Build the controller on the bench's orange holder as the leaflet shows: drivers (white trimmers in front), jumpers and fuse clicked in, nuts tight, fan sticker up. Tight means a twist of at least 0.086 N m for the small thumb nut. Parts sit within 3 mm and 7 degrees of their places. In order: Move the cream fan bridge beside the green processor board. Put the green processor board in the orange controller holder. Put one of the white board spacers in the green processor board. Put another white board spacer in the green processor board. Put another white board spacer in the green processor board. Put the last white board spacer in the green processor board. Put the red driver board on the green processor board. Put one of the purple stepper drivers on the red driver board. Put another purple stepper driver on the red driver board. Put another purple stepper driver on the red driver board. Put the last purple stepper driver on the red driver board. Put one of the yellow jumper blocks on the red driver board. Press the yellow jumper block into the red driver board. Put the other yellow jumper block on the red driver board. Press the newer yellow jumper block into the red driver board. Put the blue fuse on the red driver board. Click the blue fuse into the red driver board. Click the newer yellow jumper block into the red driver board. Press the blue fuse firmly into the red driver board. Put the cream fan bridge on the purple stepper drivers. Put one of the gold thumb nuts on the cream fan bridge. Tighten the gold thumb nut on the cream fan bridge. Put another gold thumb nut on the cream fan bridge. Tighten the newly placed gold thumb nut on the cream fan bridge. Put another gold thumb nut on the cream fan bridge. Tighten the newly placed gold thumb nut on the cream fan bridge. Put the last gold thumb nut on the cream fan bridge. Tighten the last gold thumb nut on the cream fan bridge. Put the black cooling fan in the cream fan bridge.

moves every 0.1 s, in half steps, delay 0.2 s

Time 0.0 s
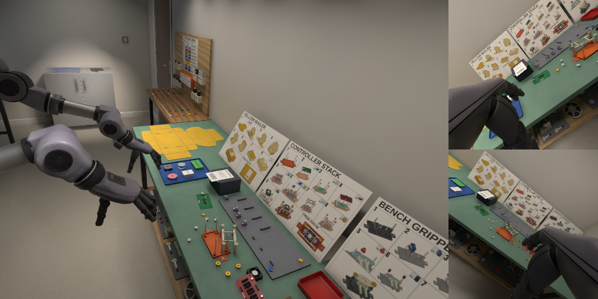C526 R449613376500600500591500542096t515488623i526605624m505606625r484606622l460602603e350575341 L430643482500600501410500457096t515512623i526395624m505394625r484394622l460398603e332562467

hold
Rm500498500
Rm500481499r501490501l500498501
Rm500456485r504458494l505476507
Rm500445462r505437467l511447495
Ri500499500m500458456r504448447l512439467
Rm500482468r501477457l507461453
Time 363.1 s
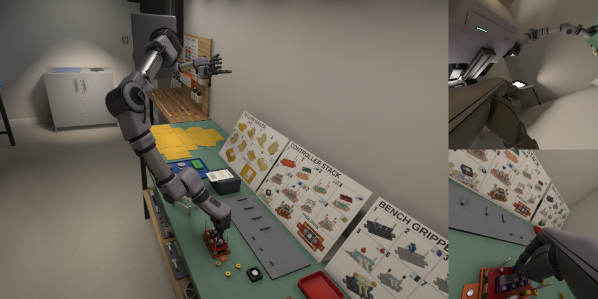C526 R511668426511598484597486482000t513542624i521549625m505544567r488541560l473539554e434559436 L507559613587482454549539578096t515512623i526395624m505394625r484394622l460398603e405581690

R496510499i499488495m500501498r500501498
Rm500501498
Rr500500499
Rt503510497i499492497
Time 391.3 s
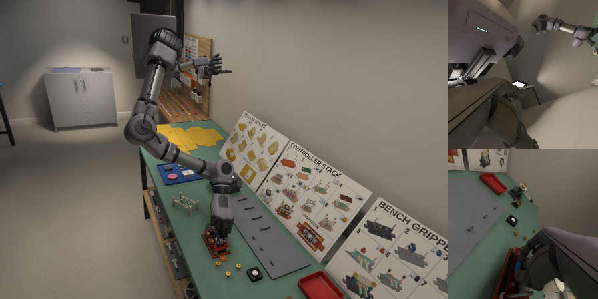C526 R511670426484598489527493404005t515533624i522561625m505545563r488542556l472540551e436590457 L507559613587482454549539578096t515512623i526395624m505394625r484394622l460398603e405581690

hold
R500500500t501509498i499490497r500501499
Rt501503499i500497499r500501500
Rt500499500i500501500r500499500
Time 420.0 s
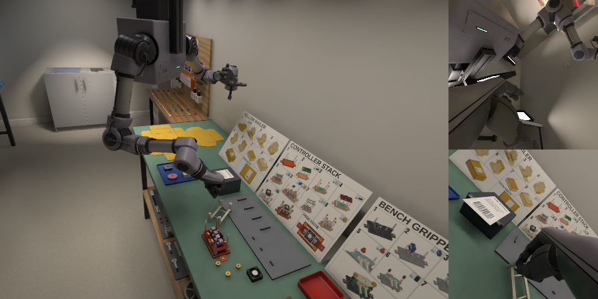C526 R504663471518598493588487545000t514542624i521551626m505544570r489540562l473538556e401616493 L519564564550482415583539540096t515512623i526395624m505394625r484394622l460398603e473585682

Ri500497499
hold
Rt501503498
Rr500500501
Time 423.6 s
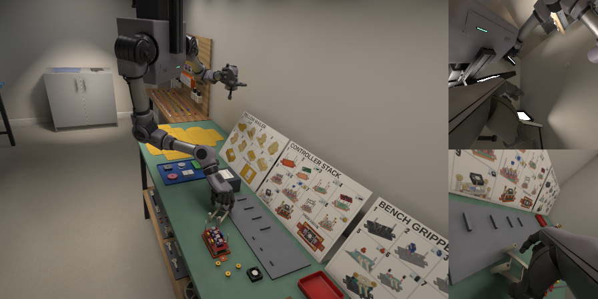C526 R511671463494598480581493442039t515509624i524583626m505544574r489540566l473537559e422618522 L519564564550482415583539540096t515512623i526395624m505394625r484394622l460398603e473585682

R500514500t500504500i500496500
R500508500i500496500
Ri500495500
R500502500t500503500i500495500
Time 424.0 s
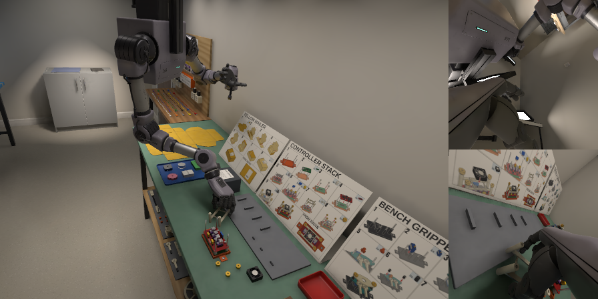C526 R512675463494598480581493442038t515510624i524582626m505544574r489540566l473537559e423618521 L519564564550482415583539540096t515512623i526395624m505394625r484394622l460398603e473585682

Rt500503500i500495500
Rt500503500i500498500
Rt500499500i500499500
Rt500499500i500500499
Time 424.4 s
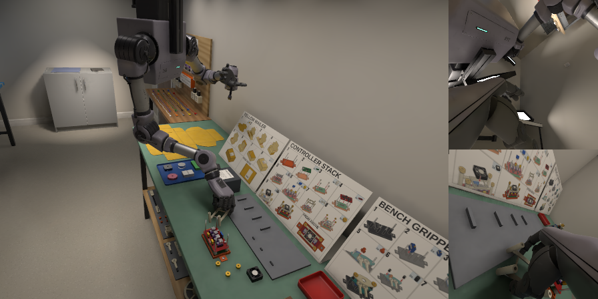C526 R512676463494598480581493442032t515513624i523577626m505544574r489540566l473537559e423618521 L519564564550482415583539540096t515512623i526395624m505394625r484394622l460398603e473585682

Ri500501500
hold
Rt500499500i500502500
Rt500498500
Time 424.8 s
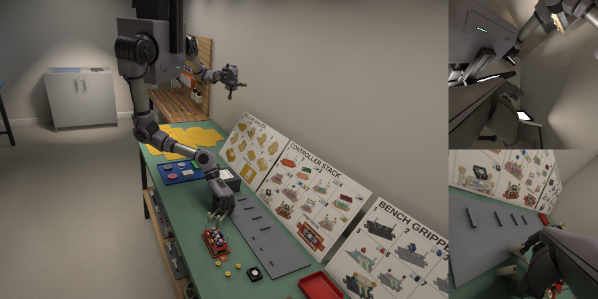C526 R512676463494598480581493442033t515512624i523578626m505544574r489540566l473537559e423618521 L519564564550482415583539540096t515512623i526395624m505394625r484394622l460398603e473585682

Ri500504500
hold
hold
hold
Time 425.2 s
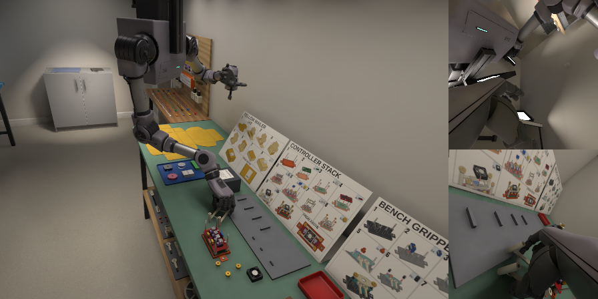C526 R512676463494598480581493442036t515511624i524581626m505544574r489540566l473537559e423618521 L519564564550482415583539540096t515512623i526395624m505394625r484394622l460398603e473585682

hold
hold
hold
hold
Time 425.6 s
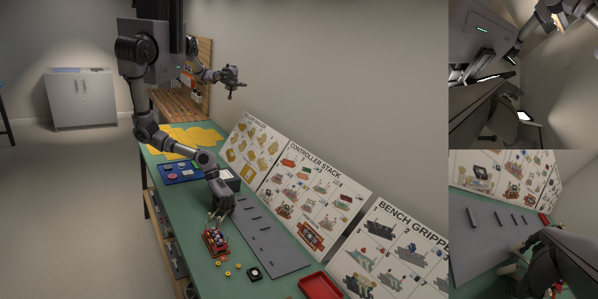C526 R512676463494598480581493442037t515511624i524582626m505544574r489540566l473537559e423618521 L519564564550482415583539540096t515512623i526395624m505394625r484394622l460398603e473585682

hold
hold
hold
hold
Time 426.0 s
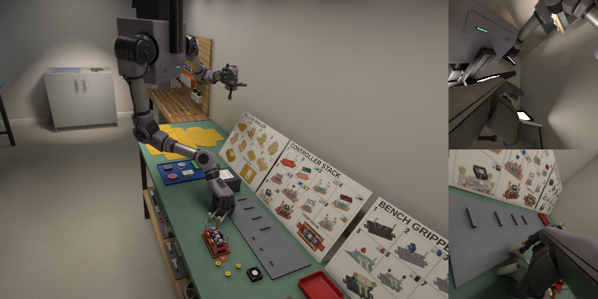C526 R512676463494598480581493442037t515511624i524582626m505544574r489540566l473537559e423618521 L519564564550482415583539540096t515512623i526395624m505394625r484394622l460398603e473585682

R502498498
R504498498t500502500i500498500
Rt500505500i500495500
Rt500505500
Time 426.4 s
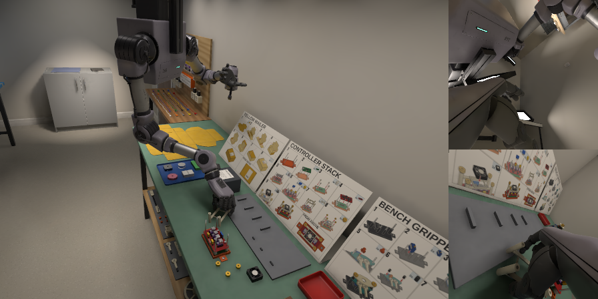C526 R512676463494598480581493442037t515511624i524582626m505544574r489540566l473537559e423618521 L519564564550482415583539540096t515512623i526395624m505394625r484394622l460398603e473585682

Rt500504500i500495500
Rt500499500i500495500
Rt500505499i499493499l500500499
Rt501514498i499487497m500500497r500500497l500500498
Rt502522496i499482495l500500497
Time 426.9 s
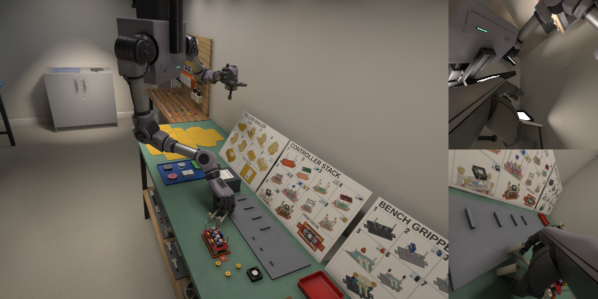C526 R512676463494598480581493442032t515513625i523576626m505544574r489540566l473537559e423618521 L519564564550482415583539540096t515512623i526395624m505394625r484394622l460398603e473585682

Ri499483496m500500497r500500497
Rt503522496i499481496m500500497r500500497l500500498
Rm500500497l500500498
Rm500500497r500500497l500500498
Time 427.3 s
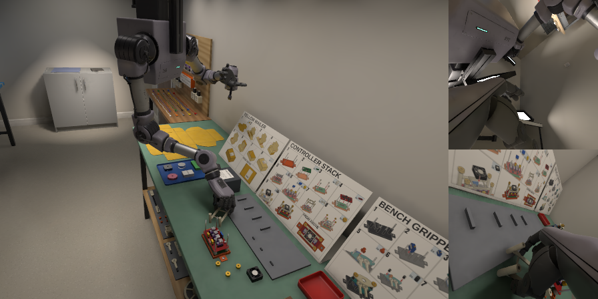C526 R512676463494598480581493442029t514515624i523575625m505544571r489540562l473537557e423618521 L519564564550482415583539540096t515512623i526395624m505394625r484394622l460398603e473585682

hold
R500498500i498480495m500500497r500501497l500501498
R500494500
R500486500
R496472500504500498500m500500497r500501498l500501498
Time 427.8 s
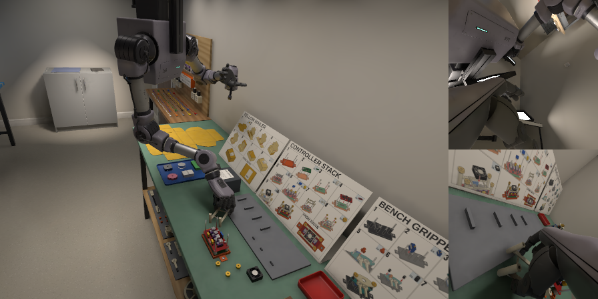C526 R512676463494598480581493442029t514516624i523575625m505544567r488541559l473538554e423618521 L519564564550482415583539540096t515512623i526395624m505394625r484394622l460398603e473585682

R492462501506498497500
R486454500513494494500
R480454498521488491500
R469462498529484488500m500501500r500501500l500501499
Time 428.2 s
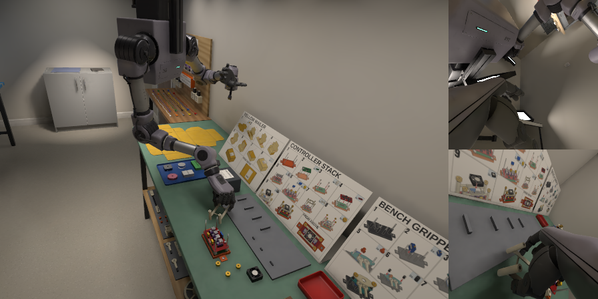C526 R512670463496598482581493442029t514516624i523575625m505544563r488542556l473539552e422618522 L519564564550482415583539540096t515512623i526395624m505394625r484394622l460398603e473585682

R462476501535480486500
R458488501540478485500
R456496501545476486500
R456500501549476488500
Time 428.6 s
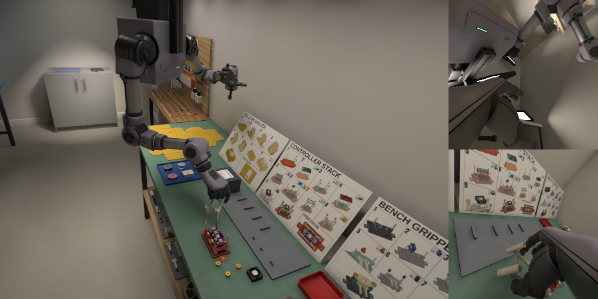C526 R506662464505600502587496451029t514516624i523575625m505545563r488543556l472540551e410619512 L519564564550482415583539540096t515512623i526395624m505394625r484394622l460398603e473585682

R456502501549476490500
R458502501549476492500t505521496
R458504501550476494500
R458504499550476496500
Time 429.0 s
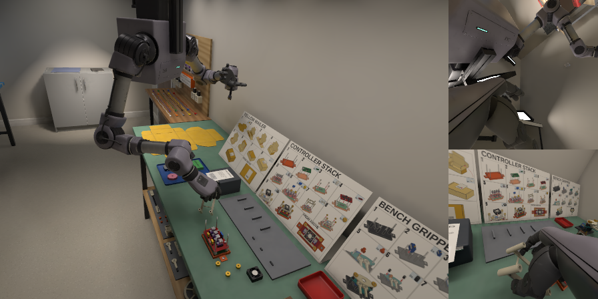C526 R497662466510593536594502467029t514516624i523575625m505545563r488543556l472540551e393612487 L519564564550482415583539540096t515512623i526395624m505394625r484394622l460398603e473585682

R457504497548478498500
R460504499548478500500
R462506501549478502500
R464506500547476504500
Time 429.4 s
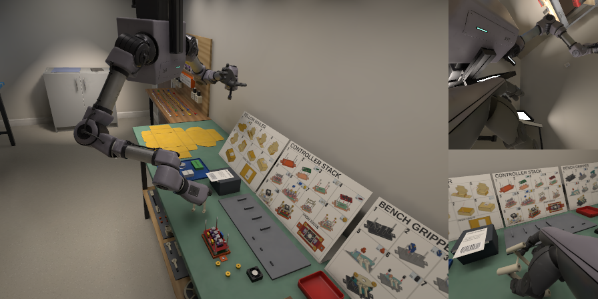C526 R487662468504574567599508486029t515516624i523575625m505545563r488543556l472540551e389601466 L519564564550482415583539540096t515512623i526395624m505394625r484394622l460398603e473585682

R464504500545478507500
R468504502541480507500
R472506503533484506500
R482508502523488505500
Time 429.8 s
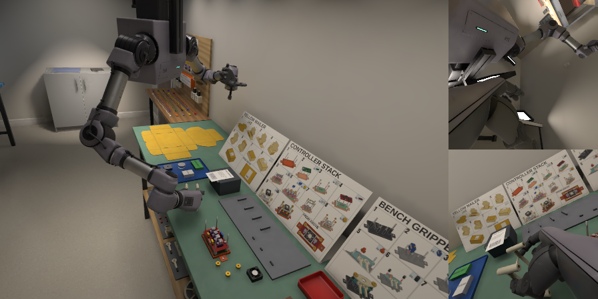C526 R479662470489547588599511506029t515516624i523575625m505545563r488543556l472540551e398601462 L519564564550482415583539540096t515512623i526395624m505394625r484394622l460398603e473585682

R488508501515490504500
R494508501508494503500
R498510500
hold
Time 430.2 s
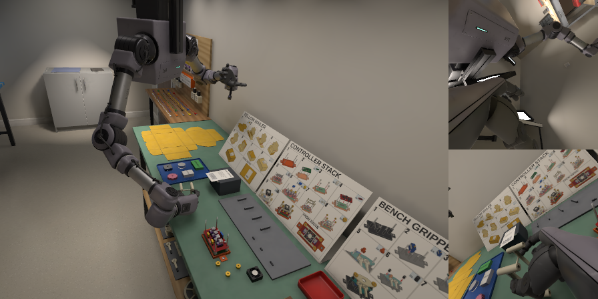C526 R474662471479530593598512518029t515516624i523575625m505545563r488543556l472540551e407604463 L519564564550482415583539540096t515512623i526395624m505394625r484394622l460398603e473585682

hold
hold
R500506500
R498512500
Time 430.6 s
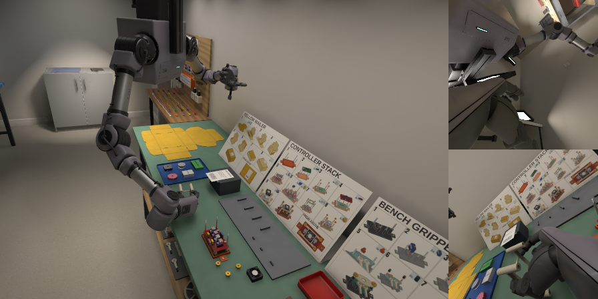C526 R474664471478528593597512519029t515516624i523575625m505545563r488543556l472540551e410604463 L519564564550482415583539540096t515512623i526395624m505394625r484394622l460398603e473585682

R500512500
R500508500t502516498i499485497
Rt501505499i500495499
Rt500499500i500501500
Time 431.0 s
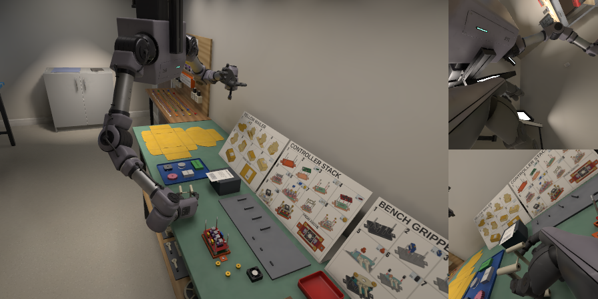C526 R474666471478528593597513519029t515516624i523575625m505545563r488543556l472540551e411605464 L519564564550482415583539540096t515512623i526395624m505394625r484394622l460398603e473585682

hold
Rt500499500
Ri500501500
Rt500497500i500503500
Rt501494500i501507500m500499503r500499503l500499502
Rt500492500i501508500m500499507r500499505l501498505
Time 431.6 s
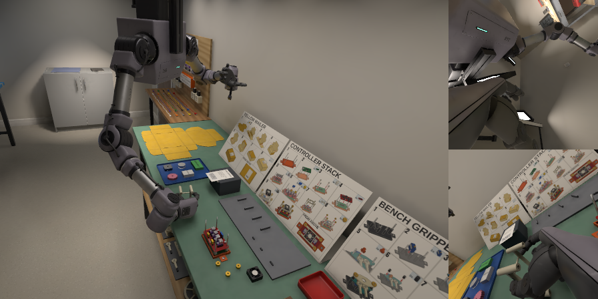C526 R474666471478528593597513519033t515513624i523578625m505545563r488543556l472540551e411605464 L519564564550482415583539540096t515512623i526395624m505394625r484394622l460398603e473585682

Rt500495500m500498507r500499505l501497506
Rm500500506r500499505l500499505
Rm500500505r500499505l500500504
Rr500498504
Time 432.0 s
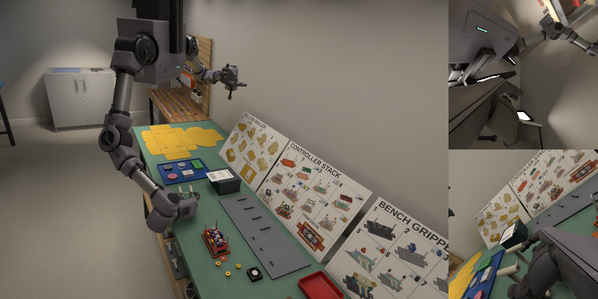C526 R474666471478528593597513519043t515506624i524586625m505543570r488542561l473537556e411605464 L519564564550482415583539540096t515512623i526395624m505394625r484394622l460398603e473585682

R502496498498498500500l500500502
R501490496494496497500
R501480494481498494500
R501472492467498492500
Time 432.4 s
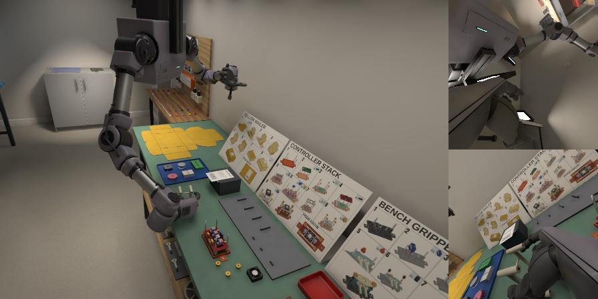C526 R474665470477529593597513520044t515506624i524586625m505543574r489540566l473538559e411605464 L519564564550482415583539540096t515512623i526395624m505394625r484394622l460398603e473585682

R499468492452500488500
R501468496444500485500
R500474502440500483500
R499480506433500480500
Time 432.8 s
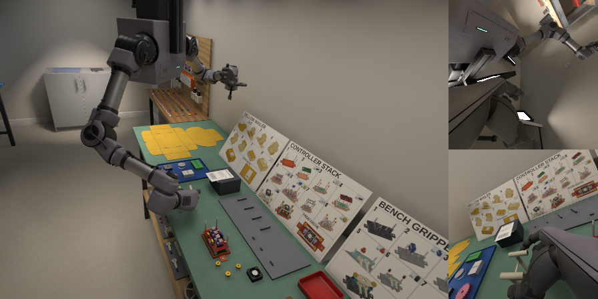C526 R474661468479556580598511518044t515506624i524586625m505543574r489540566l473538559e399600460 L519564564550482415583539540096t515512623i526395624m505394625r484394622l460398603e473585682

R497484510431500480500
R498488514431498480500
R500494516433498480500
R498498516431500480500
